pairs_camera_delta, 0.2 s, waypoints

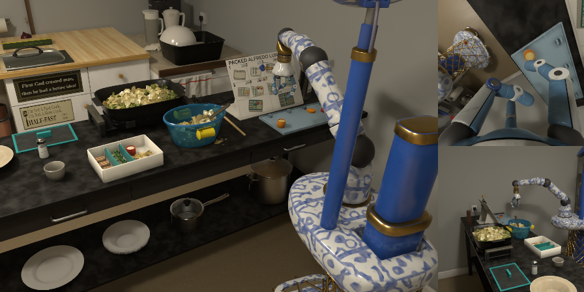R 271 -228 1744, -4 89 46, 58 -35 73, 51, tips 0 29 102, 31 18 147, -31 18 147. Base. Camera 1690, 2 -87 -50

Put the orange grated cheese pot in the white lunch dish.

position x=+2 y=+7 z=+13 rotation rx=-0.7 ry=-15.7 rz=-7.9 thumb thumb_x=+0 thumb_y=+0 thumb_z=+0 index index_x=+1 index_y=+0 index_z=+0 middle middle_x=+0 middle_y=+0 middle_z=+0 | base forward=+0 left=+0 turn_left=+0.0
